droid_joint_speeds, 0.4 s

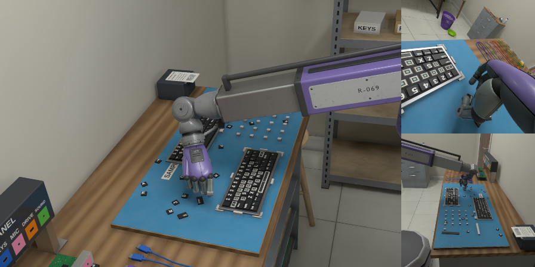R joints 15 76 182 32 -94 -115, 632 -59 43, -5 -2 -100, -14 99 -1, 12, tips 18 26 104, 17 70 106, 6 36 86, -9 32 76, -18 32 69. Torso joints 706. Base. Camera 570 942 872, 6 -84 -54, -100 -1 -8

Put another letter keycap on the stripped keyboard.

[-0.15, 0.05, 0.222, -0.20, -0.35, -0.63, 0.87, 0.000, 0.000, 0.000, 0.000, 0.000, 0.000, 0.000, 0.000, 0.000, 0.000, 0.000, 0.003, -0.001, 0.001, 0.003, 0.000, 0.000, 0.000, 0.000]
